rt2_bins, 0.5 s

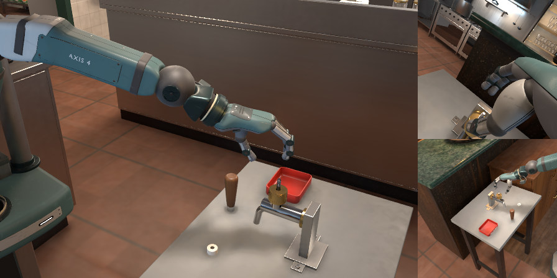R 589 393 1049, 21 34 -92, 88 35 32, 56, tips 15 11 124, 24 82 125, 7 82 125. Camera 969 -236 1490, -57 66 -49, 76 65 -1

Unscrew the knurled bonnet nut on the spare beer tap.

0 150 125 84 117 186 97 107 128 128 128 128 128 128 128 128 128
